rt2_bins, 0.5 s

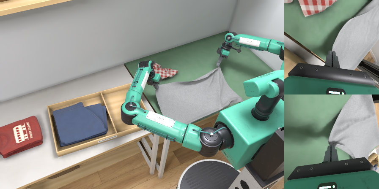R 653 -312 890, -15 35 -92, -78 53 33, 2. L 646 195 887, -14 -36 -92, -77 -55 33, 2. Base. Camera -319 820 2166, 57 -30 -76, -45 -89 3

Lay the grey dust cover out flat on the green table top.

0 171 129 87 128 142 105 250 171 129 88 128 142 146 254 128 128 128
